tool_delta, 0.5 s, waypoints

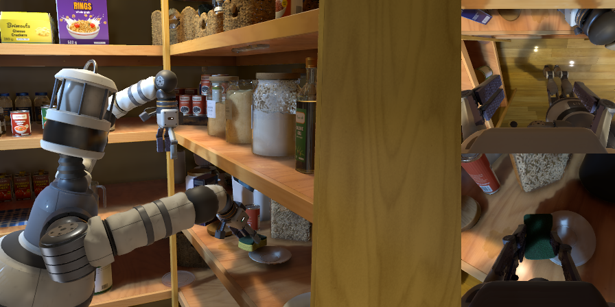R 58 531 1330, 46 75 48, 72 0 -69, 43. L -197 258 1335, 0 100 0, 36 0 -93, 120. Camera 1386, 0 19 98, 100 1 0

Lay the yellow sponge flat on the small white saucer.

R501514502499500501499 L500500500
